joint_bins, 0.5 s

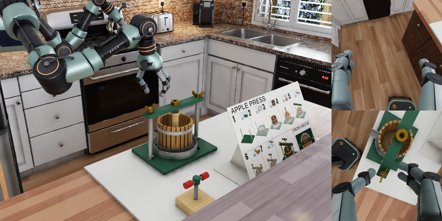R joints 19 58 101 65 -104 54, 490 -464 301, 17 9 -98, 73 -68 7, 44, tips 0 -31 145, 12 30 147, -12 30 147. L joints 26 5 121 4 -104 92, 596 259 366, 68 3 -74, 1 -100 -3, 126, tips 0 75 145, 12 -74 147, -12 -74 147. Torso joints 927. Base. Camera 131 -1553 746, 31 85 -42, 94 -35 0

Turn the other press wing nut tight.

122 117 106 117 130 105 88 128 128 128 128 128 128 128 128 128 128 127 129 127 128 128 255 128 128 128 128 128 128 128 128 128 128 128 128 128
